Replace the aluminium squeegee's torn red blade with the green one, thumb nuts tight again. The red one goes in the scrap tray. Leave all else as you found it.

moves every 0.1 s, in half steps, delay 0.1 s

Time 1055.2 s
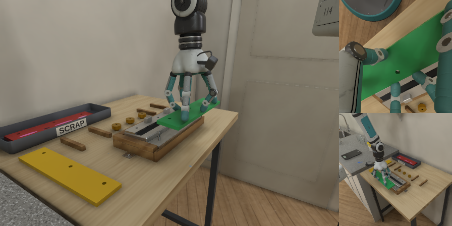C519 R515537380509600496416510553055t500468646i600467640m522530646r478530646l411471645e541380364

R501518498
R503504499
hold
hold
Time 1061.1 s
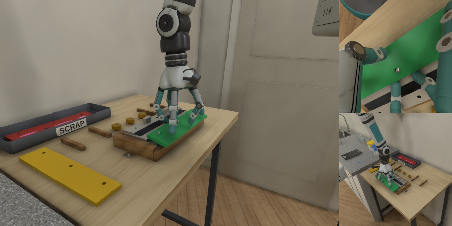C519 R508546385510599494415512551055t500466646i600467640m521530645r479530645l411471645e534390369

Rt500491501i506498495m505505501r495506501l486496492
Rt500492500i505499496l484495491
Ri512496490m503503501r497503501l485495490
Ri511497491l489496492
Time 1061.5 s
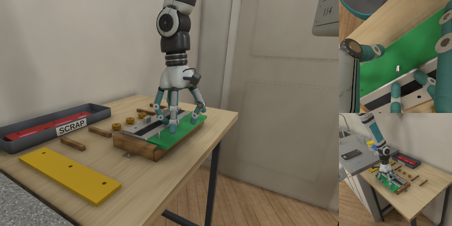C519 R508546385510599494415512551067t500459647i601467639m524534646r476535646l399467639e534390369

Rt500499500l495498496
Ri507498494
Ri504499496l497499497
Ri503499497l497499497
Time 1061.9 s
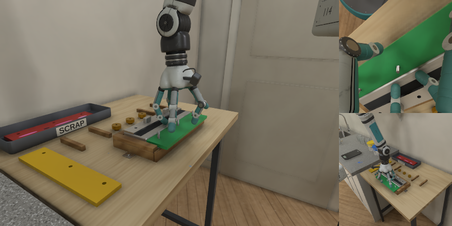C519 R508546385510599494415512551070t500457646i610465632m525535646r474535646l390464632e534390369

hold
R503496499
R503484499501498503500l497499497
R501472498502498504500t500497500m502503500r498502500
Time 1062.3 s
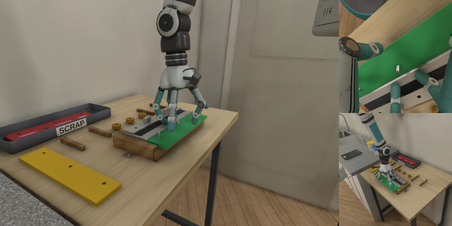C519 R508546385510599494415512551070t500457646i612464630m525535646r474535646l389464631e535389369

R501464496504500508500t500493500m504505500r496505500
R502462494504500508500t500490500m506508500r495508500
R500456493504498508500t500489500m507509500r494509500
R497456493504498508500t500489500m507510500r493509500
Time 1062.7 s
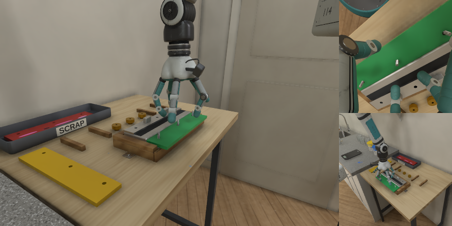C519 R508538384505600497414506551085t500449646i612464630m529541647r471541646l389464631e540381365

R499464494504498508500t500489500m507510500r493509500
R501476496t500489500m507509500r493510500
R501488498501500503500t500489500m507509500r493510500
Rt500489500m507509500r493510500
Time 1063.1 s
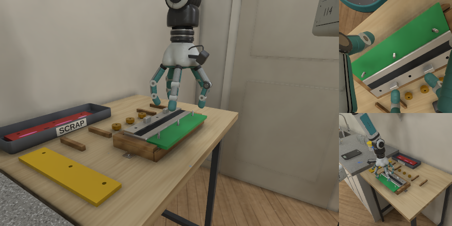C519 R507531383501600499413501550113t500435646i612464630m538552647r462552647l389464631e544377362

Rt500489500m507510500r493509500
Rt500489500m507510500r493509500
Rt500490500m506508500r494508500
Rt500494500
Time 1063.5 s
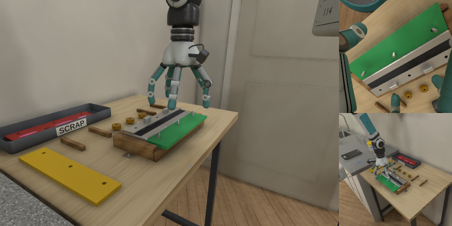C519 R507531383500600499413500550141t500421647i612464630m547564647r454563647l389464631e544377362

hold
hold
R492500509500456500500
R484504516500412500500
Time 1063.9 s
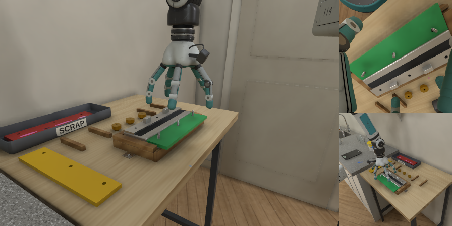C519 R507531383500600499413500550150t500417646i612464630m549567647r451567647l389464630e544377362

R482504519500398500500
R482504519500400500500
R482504519502400501500
R483504518502400501500
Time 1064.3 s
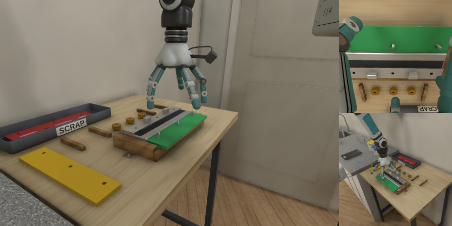C519 R502533388501600500404501472150t500417646i612464630m549567647r451567647l389464630e541380364

R483504518500400500500
R484506516500400500500
R487510516500408500500
R489514512500422500500
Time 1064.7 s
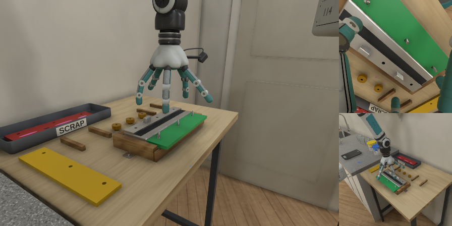C519 R499534391500600500442501418150t500417646i612464630m549567647r451567647l389464630e540382365

R492518509499450502500
R497524505499480502500
R501518503
hold
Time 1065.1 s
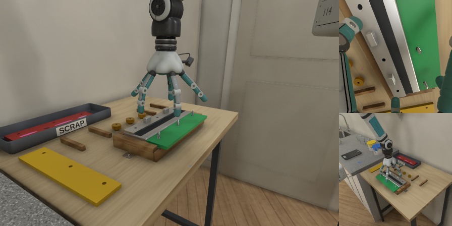C519 R497538393500600500478500402150t500417646i612464630m549567647r451567647l389464630e537386368

hold
R498506503
R496516507500502500500
R497522505
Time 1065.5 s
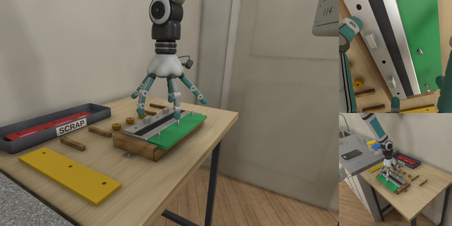C519 R496540393500600500478500402150t500417646i612464630m549567647r451567647l389464630e536387369

R501522503
R502518501
R503514499
R503508499
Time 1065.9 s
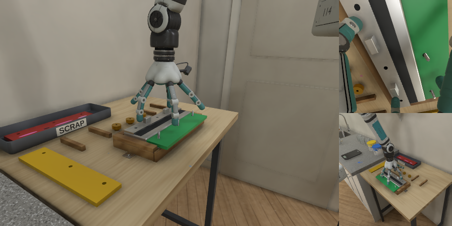C519 R496545394500600500477500403150t500417646i612464630m549567647r451567647l389464630e533391371

hold
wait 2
Rt500506500m498498500r502497500l499500499
Rt500509500m496495500r504495500
Rt500511500m494493500r506492500
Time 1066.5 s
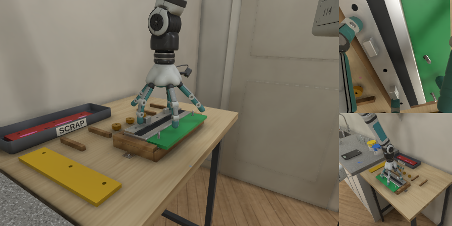C519 R496546394500600500477500403146t500420647i612464630m548566647r452566647l389464631e533392371

Rt500509500m494492500r506492500
Rt500506500m494491500r499501500
Rt500497501m494491500
Rt500492500m494491500
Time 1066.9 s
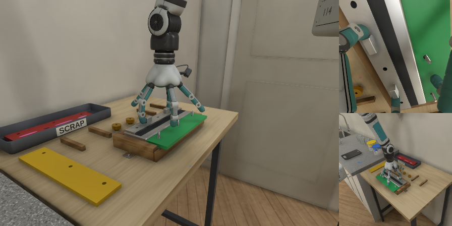C519 R496546394500600500477500403129t500428646i612464630m542558647r456561647l390464632e533392371

Rm493491500
Rm493491500
Rm493491500
Rt500507500m500499499r501498500
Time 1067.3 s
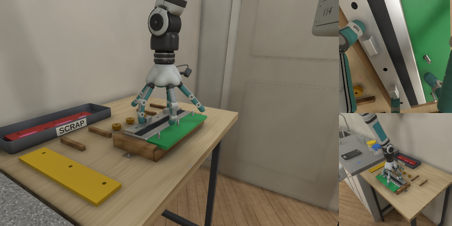C519 R496546394500600500477500403126t500421647i612464630m533545647r454564647l390464632e533392371

Rt500514501i497501502m498497499r505493501l499500499
Rt500507500i500500499m499498500r501498500l497499497
Rt500505500m497496501r500501500l497499497
Rt500501500m499500500r500499500
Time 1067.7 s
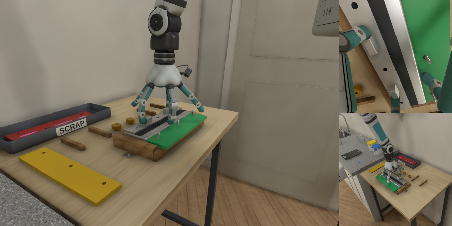C519 R496546394500600500477500403116t500429647i611464630m531542646r455562647l390464632e533392371

Rt500507500i501500500m497497499r504495501l499499499
Rt500511500i498501503m495493498r507489501l502501502
Rt500515500i495501505m494491498r509487501l505502505
Rt500513500i494502505l507503506
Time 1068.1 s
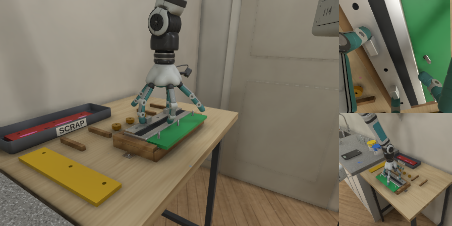C519 R496546394500600500477500403110t500432647i612464630m527537645r456562647l390464632e533392371

Rt500516500i494502505m495493499r510483501l507502506
Rt500516499i494502505r509481500l506502505
Ri494502505
Ri494502504r508480501
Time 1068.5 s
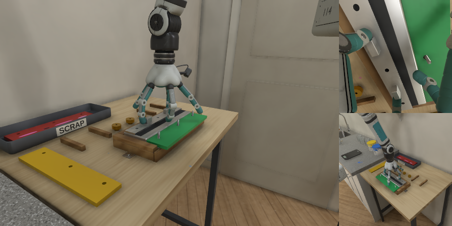C519 R496546394500600500477500403103t500434647i605466636m521529644r458563646l398467639e533392371

R500490500i494502504r508481501
R500476500i494502504
R508470496i493502504
R518472491
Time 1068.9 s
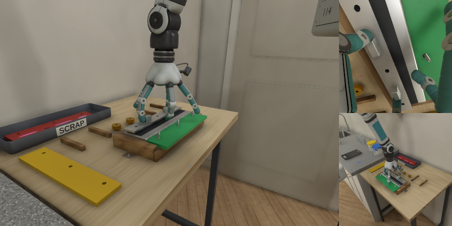C519 R495544394500600500477500403102t500435647i598468641m521529644r457564646l400468640e534390370

R525480488
R524490489i497501502r508479502
R517496492
hold
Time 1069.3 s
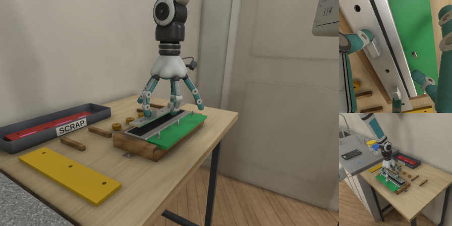C519 R500540392500600500477500403102t500435647i592470644m521529644r457564646l400468640e537386368

hold
R503498499i500500499
hold
R511498495
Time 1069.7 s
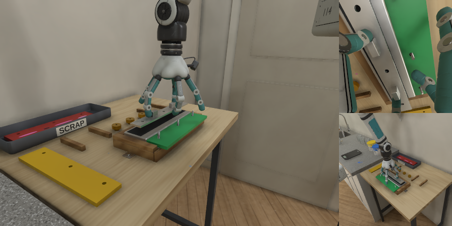C519 R500540392500600500477500403103t500435647i591471645m521529644r456564646l400468640e537386368

R525500488i498500501
R535502480
R539502478
R538502479
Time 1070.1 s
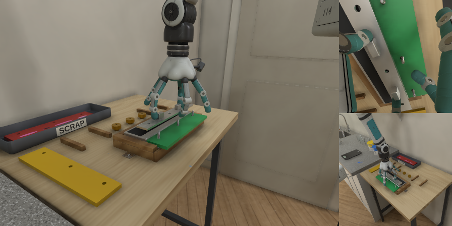C519 R507541388500600500477500403103t500435647i589471645m521529644r456564646l400468640e539384368

R533502483
R522500488
R511498495
hold
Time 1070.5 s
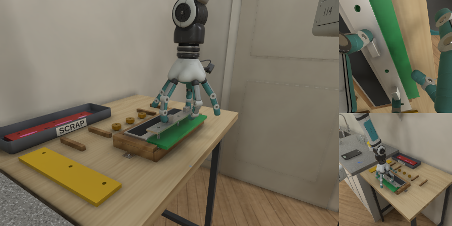C519 R511541385500600500477500403103t500435647i589471645m521529644r456564646l400468640e540383367

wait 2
R503500499
R501504498
R501508498
R502508501r510480502
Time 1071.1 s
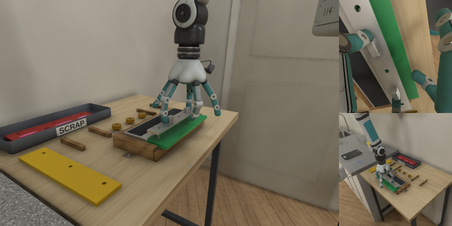C519 R511542385500600500477500403103t500435647i589471645m521529644r456564646l400468640e539383367

R502508501
R502506501
R502508501
R503508499
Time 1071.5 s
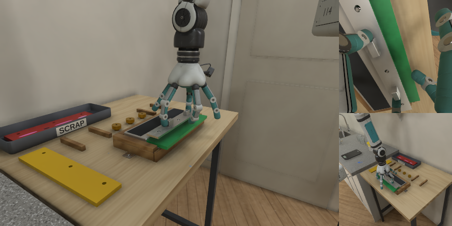C519 R511544385500600500477500403103t500435646i589471645m521529644r456564646l400468640e538385369

R503508499
R501508498
R500508500
R502506501
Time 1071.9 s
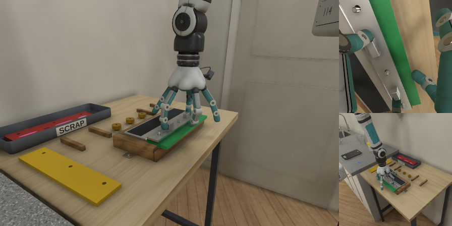C519 R511547385500600500477500403103t500435646i589471645m521529644r456564646l400468640e536387369

hold
hold
R502498501
hold
hold
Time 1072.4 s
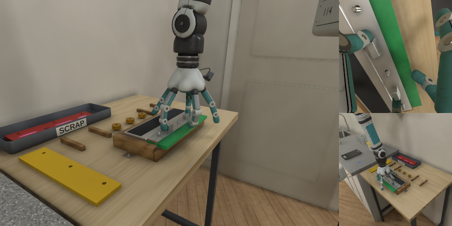C519 R511547386500600500477500403103t500435646i589471645m521529644r456565646l400468640e536387369

hold
Rt500511500r509482502
Rt500504500r503493501
Rt500499500r499500500
Rm501501500r499500500
Rr499500500
Rt500499500m501502500r499500500
Rt500498500m502502500r499501500
Rt500494500i506498497m505507501r496504501l497499498
Rt500492500i513496492m510513502r494506501l493498495
Rt500491500i515495491m513518502r493506501l491497492
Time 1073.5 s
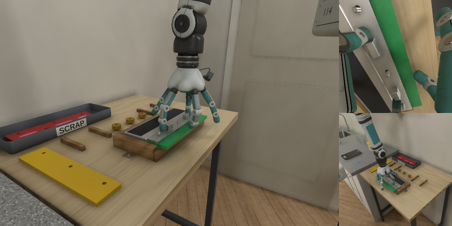C519 R511547386500600500477500403114t500430646i592470644m524533645r452569646l398467639e536387369

Rt500491500i515496490m515520501r496503500l492497493
Rt500491500i511497492m514520500r498500500l493497494
Rt500495500i508498493m512517500
Rt500499500i505498495m508512500
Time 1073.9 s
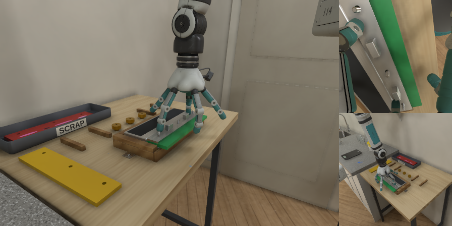C519 R511547386500600500477500403148t500417646i609465632m543559647r447573646l390464632e536387370

Rt500502500l497499497
Ri502499498
hold
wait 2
R503486499r501499500
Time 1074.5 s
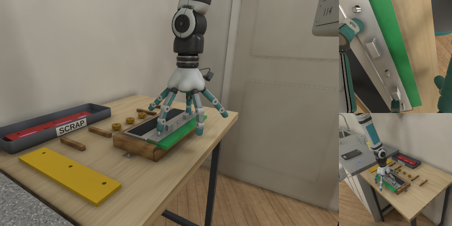C519 R511547386500600500477500403152t500419646i612463629m547565647r447573646l387463629e536387370

R504472498r501498500
R504460498r502498500
R501456498r502498500
R500464500r502498500
